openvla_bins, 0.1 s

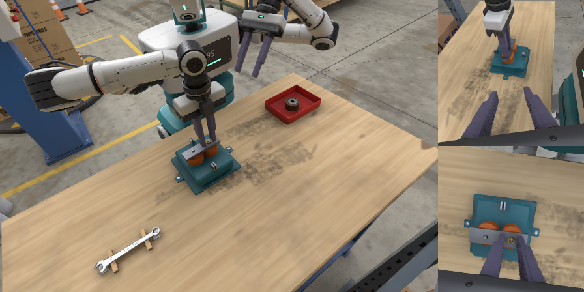R -34 -20 714, 10 67 73, 83 -46 31, 24. L 87 -236 747, -31 92 23, -80 -38 46, 52. Camera 1488, -10 -67 -74

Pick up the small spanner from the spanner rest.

128 127 128 126 116 114 48 128 128 128 128 128 128 104
